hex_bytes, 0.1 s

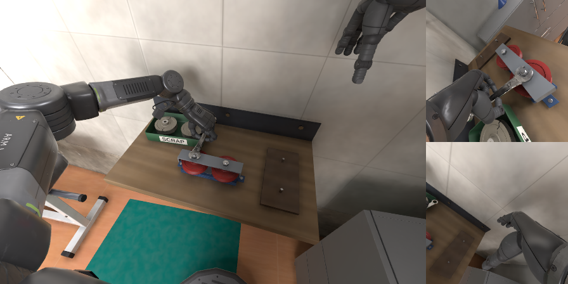R 249 152 341, 0 100 0, 24 0 97, 96, tips 15 -12 123, 21 106 124, 4 106 125, -13 107 122, -28 104 102. L -40 481 458, 3 100 4, -92 2 38, 5, tips 18 -32 107, 18 -59 108, 6 -45 63, -10 -43 56, -22 -42 51. Base. Head 14 46. Camera 1416, -1 73 68, 100 2 0

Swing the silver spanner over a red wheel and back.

8008008008008008000008008008008008008008008008008008008008008008008087BF8027D77E88C8FFF800800800800800800800800800800800800800800800800800800800800
